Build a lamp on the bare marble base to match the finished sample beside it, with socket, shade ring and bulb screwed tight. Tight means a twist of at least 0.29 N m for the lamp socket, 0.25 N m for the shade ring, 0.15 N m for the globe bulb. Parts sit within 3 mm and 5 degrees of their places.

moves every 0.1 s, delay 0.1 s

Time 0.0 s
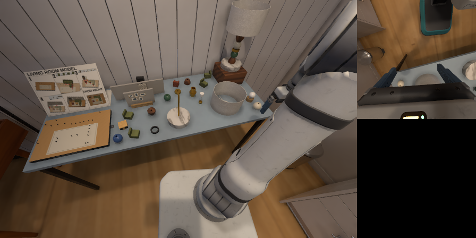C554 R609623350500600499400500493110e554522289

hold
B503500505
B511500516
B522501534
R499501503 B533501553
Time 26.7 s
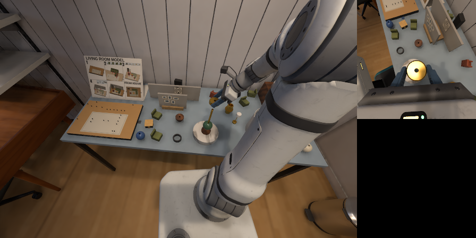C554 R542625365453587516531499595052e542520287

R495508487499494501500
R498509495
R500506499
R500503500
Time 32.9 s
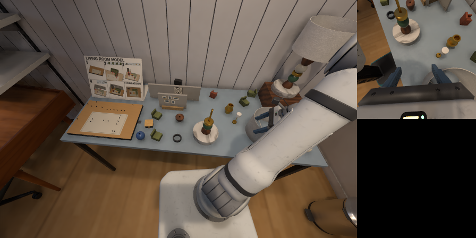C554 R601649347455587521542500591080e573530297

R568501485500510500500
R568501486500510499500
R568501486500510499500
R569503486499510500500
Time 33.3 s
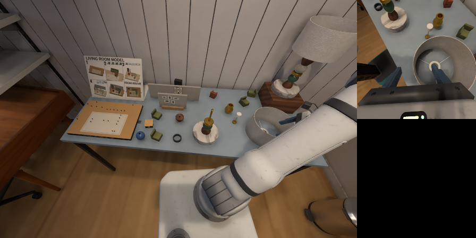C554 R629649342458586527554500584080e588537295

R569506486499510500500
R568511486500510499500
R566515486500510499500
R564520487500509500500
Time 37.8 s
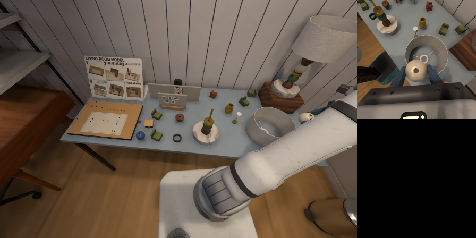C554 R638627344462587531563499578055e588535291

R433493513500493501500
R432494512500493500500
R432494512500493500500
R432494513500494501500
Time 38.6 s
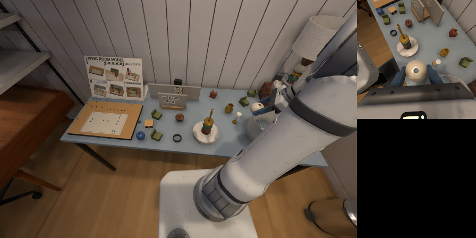C554 R583622353456587524548500588055e554521285

R433494513500494501500
R434495512501495501500
R438498511501495501500
R446501510500496500500
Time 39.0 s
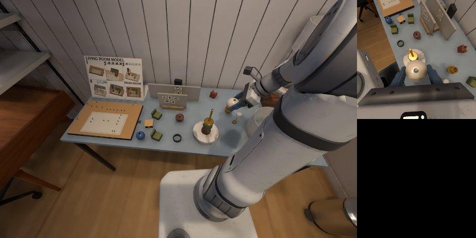C554 R556620357455587520541500591055e543519280

R458507509500497500500
R470512507500498501500
R484513504
R494511502
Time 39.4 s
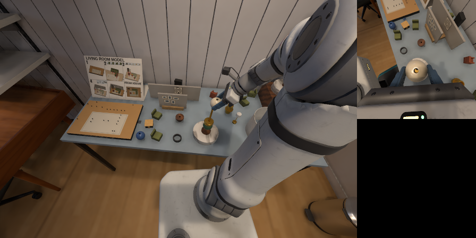C554 R541623360454587518537500593055e539518278

R499507500
hold
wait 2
R500500501
R500502501
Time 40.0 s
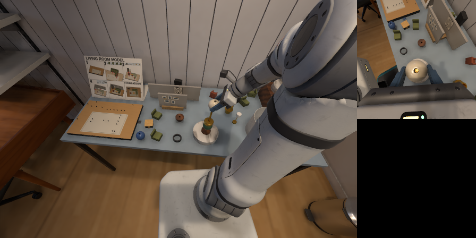C554 R540626360453587518537500593055e540519280

R500504501
R500505500
R500505500
R500505500
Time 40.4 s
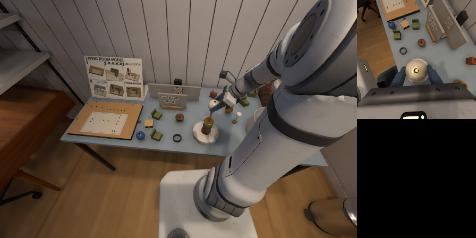C554 R540627361453587518537500593055e540519282

R500505500
R500505500
R500505500
R500504500
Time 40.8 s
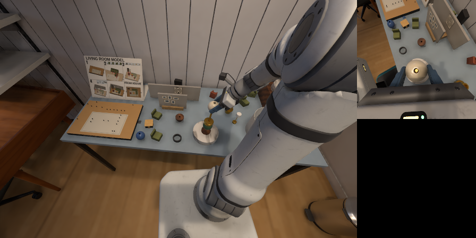C554 R540629361453587518537500593055e541519283

R500503500
hold
hold
R500500500
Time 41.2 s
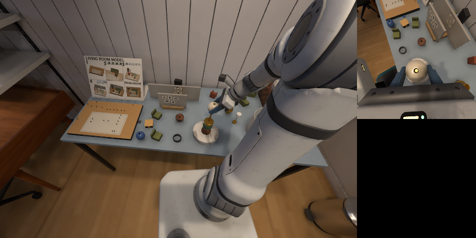C554 R540631361453587518537500593055e541519284

hold
R500503500
R500510500
R500519500
R500528500
R500532500
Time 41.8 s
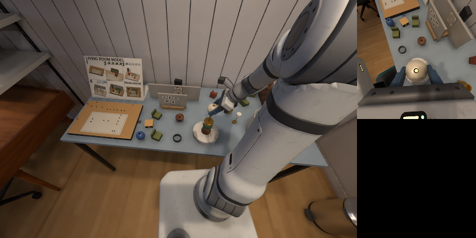C554 R540635361453587518537500593055e543520287

R501532500
R501527500
R501521500
R500516500
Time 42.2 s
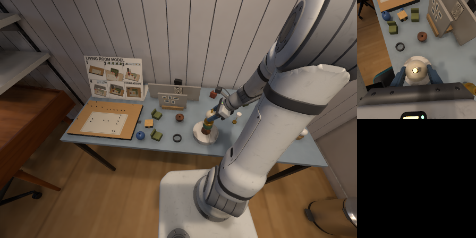C554 R540647361453586518537500593055e547523297

R500511500
R500506500500500500510
hold
hold
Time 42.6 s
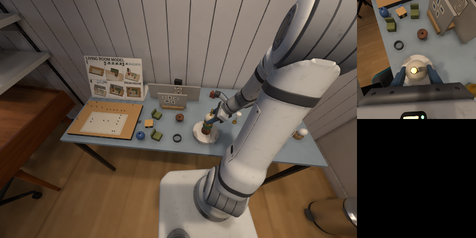C554 R540653360453587518537500593055e548524301

hold
hold
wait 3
R507495497500500500517
R515488494
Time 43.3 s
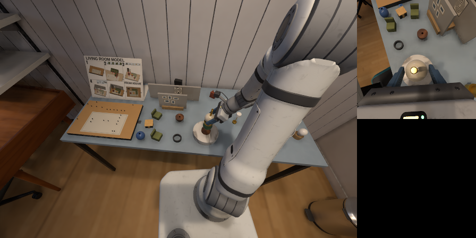C554 R540653360453587518537500593065e548524301

R523474492
R524461492
R511448500500498500500
R492441509500496500500
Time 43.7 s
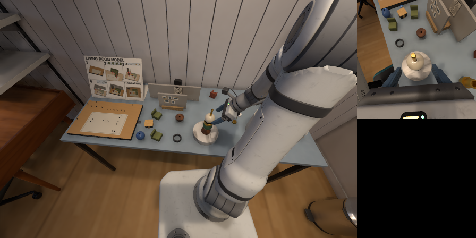C554 R548643358453586519537500593082e548522293

R472444521500494500500
R459455529500493500500
R449473536499492500500
R445491539500492501500
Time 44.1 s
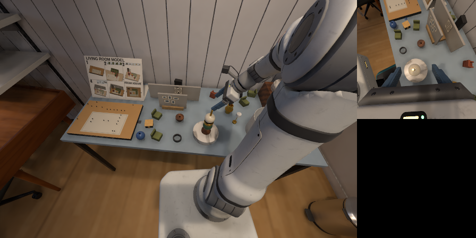C554 R540621365453587515530499595082e541519283

R447516537500492501500
R454537532500493501500
R464554525500493501500
R472563519501492501500
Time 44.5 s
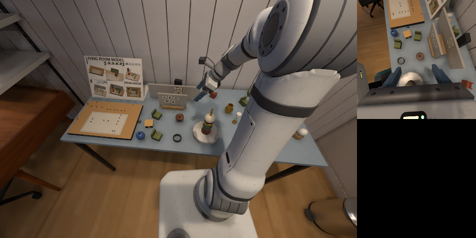C554 R519625379452587509520500598082e539522297

R479568514501492500500
R482569511501493500500
R484565509500495500500
R486558507500495500500
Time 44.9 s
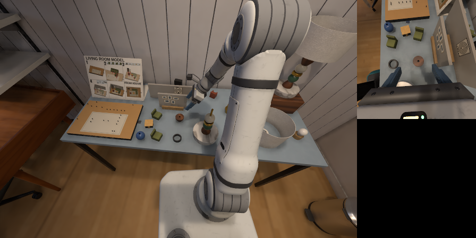C554 R510651385451587504509500600082e537532319

R488548506500496500500
R490538504
R492525502501499500500
R494515500
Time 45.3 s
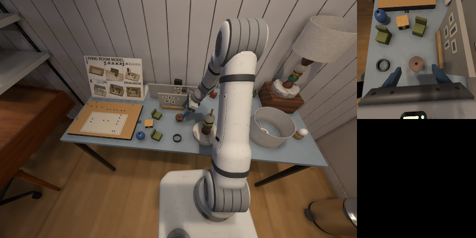C554 R505672388450587501503501600082e535543335

R498507499
hold
R500500500
hold
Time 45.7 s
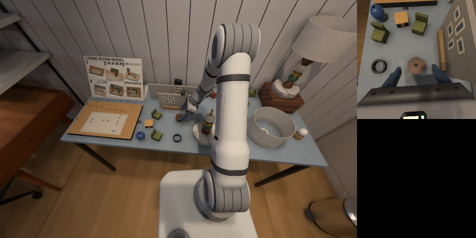C554 R503676388450587502503500600082e534545338

hold
hold
R498506499
R496513499
R493520499
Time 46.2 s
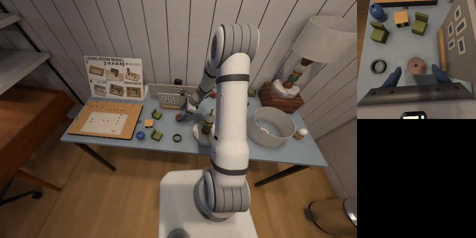C554 R503677388450587502503500600082e534546338

R493521500
R493519500
R495515500500500500465
R496511500
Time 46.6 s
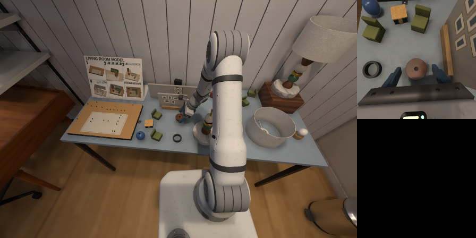C554 R500685387450587501503500600082e532551343

R497506500
hold
R500501499
hold
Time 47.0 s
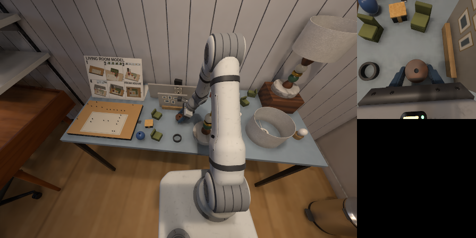C554 R499688387450587501503500600057e531553345

hold
R500500500
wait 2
R501492500
R503481499
R508465497
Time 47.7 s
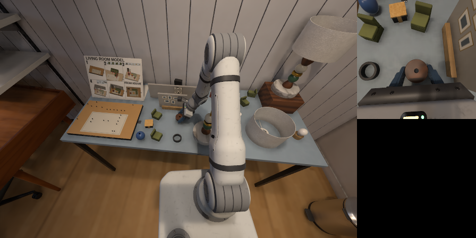C554 R499687387450587501503500600057e531553344

R512452494500502500500
R517442491500505500500
R521437487500509500500
R524436484500511500500
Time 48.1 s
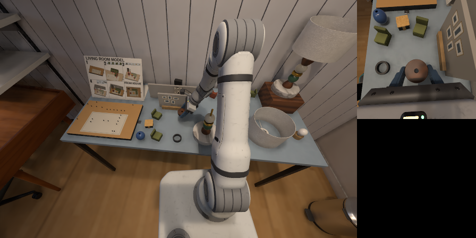C554 R504669385450587503506500600057e534540332

R525437483499513500500
R527438481499514501500
R529440479499514501500
R534444476500514500500
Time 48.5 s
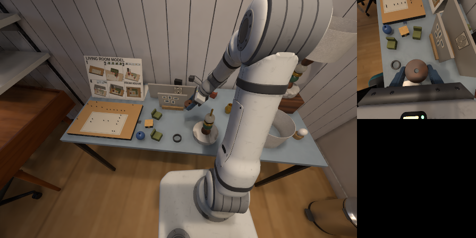C554 R514643379451587512524500597057e538525307

R538450474500514500500
R540461471500512500500
R540474471499510500500
R534491475499507499500
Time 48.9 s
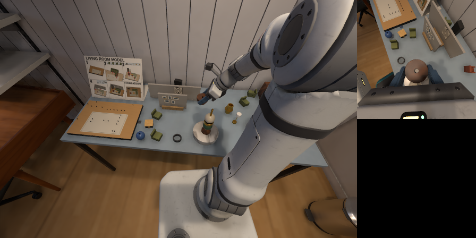C554 R529623369454586522542499591057e538519282

R526503482499505499500
R514511490499503500500
R506511497
R501508500
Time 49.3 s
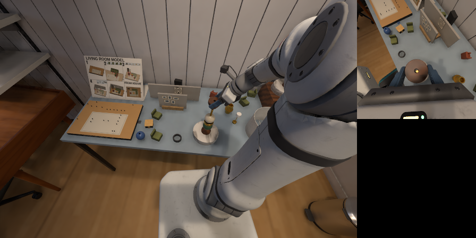C554 R540622361456587524549500587057e538518275

hold
hold
hold
R500501500
R500503500
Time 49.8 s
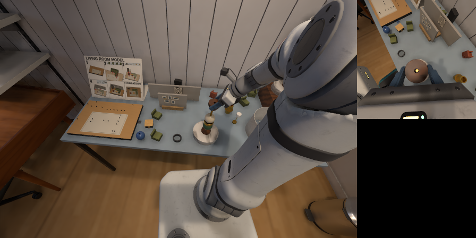C554 R540624361456587524549501587057e538518276

R500504500
R500505500
R500505500
R500505500
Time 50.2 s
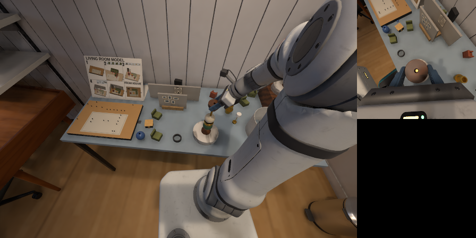C554 R540626361456587524549501587057e539518277

R500504500
R500505500
R500505500
R500505500
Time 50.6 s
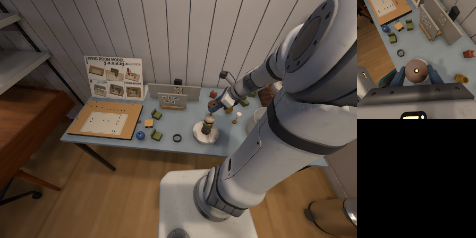C554 R540628361456587524549500587057e539518279

R500503500
hold
R500500500
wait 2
R500507500
